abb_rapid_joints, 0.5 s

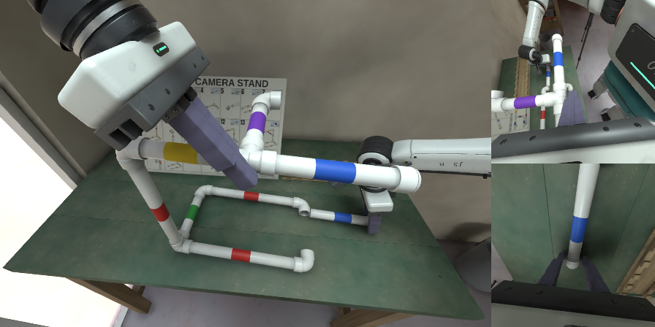R joints 98 64 -124 108 -103 83 -23, 376 -423 22, -13 -33 -94, 94 -35 0, 48. L joints 119 31 -88 109 -44 67 -31, 310 -41 355, -18 -53 -83, -95 32 -1, 0. Torso joints 382. Base. Head -10 44. Camera 151 -14 535, 71 -12 -69, -17 -98 0
T_ROB_R: MoveAbsJ [98.3,63.8,-123.7,108.0,-103.2,82.9,-22.7], vmax, fine, tool0;
T_ROB_R: g_MoveTo 47.6;
T_ROB_L: MoveAbsJ [118.9,31.5,-87.8,109.4,-44.1,67.4,-30.8], vmax, fine, tool0;
T_ROB_L: g_MoveTo 0.0;
Set_torso [381.8];
Set_base [0.0,0.0,0.0];
Set_head [-10.0,43.9];

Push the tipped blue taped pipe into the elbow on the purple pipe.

T_ROB_R: MoveAbsJ [98.3,63.8,-123.7,108.1,-103.3,82.9,-22.7], vmax, fine, tool0;
T_ROB_R: g_MoveTo 22.3;
T_ROB_L: MoveAbsJ [119.8,31.7,-86.9,109.5,-43.2,68.2,-30.2], vmax, fine, tool0;
T_ROB_L: g_MoveTo 0.1;
Set_base [0.1,0.0,0.0];
